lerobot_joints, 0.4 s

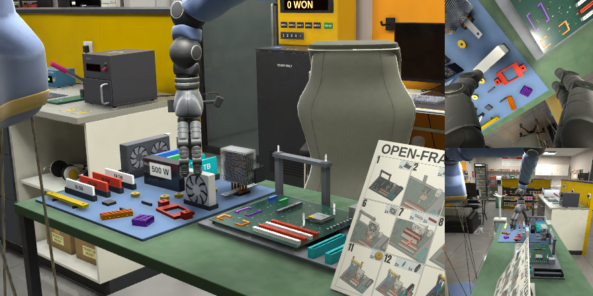R joints 95 53 -121 125 -67 -12 -42, 550 -303 152, -2 -1 -100, -93 -37 3, 143, tips 0 -84 177, 15 81 178, -15 82 178. Torso joints 923. Base. Camera -961 -948 577, 91 34 -24, 34 -94 -4
{"j1.pos": 95.0, "j2.pos": 52.7, "j3.pos": -121.2, "j4.pos": 125.5, "j5.pos": -66.9, "j6.pos": -12.1, "j7.pos": -42.3, "grip.pos": 94, "thumb_x.pos": 0.0, "thumb_y.pos": -83.8, "thumb_z.pos": 176.6, "index_x.pos": 15.2, "index_y.pos": 81.5, "index_z.pos": 178.3, "middle_x.pos": -15.2, "middle_y.pos": 82.1, "middle_z.pos": 178.2, "t1.pos": 922.6, "forward.pos": 0.0, "left.pos": 0.0, "turn_left.pos": 0.0}

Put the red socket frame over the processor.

{"j1.pos": 91.1, "j2.pos": 45.4, "j3.pos": -122.9, "j4.pos": 122.5, "j5.pos": -62.9, "j6.pos": -15.7, "j7.pos": -62.0, "grip.pos": 94, "thumb_x.pos": 0.0, "thumb_y.pos": -83.2, "thumb_z.pos": 176.5, "index_x.pos": 15.2, "index_y.pos": 81.7, "index_z.pos": 178.3, "middle_x.pos": -15.2, "middle_y.pos": 81.7, "middle_z.pos": 178.2, "t1.pos": 923.4, "forward.pos": 0.0, "left.pos": 0.0, "turn_left.pos": 0.0}
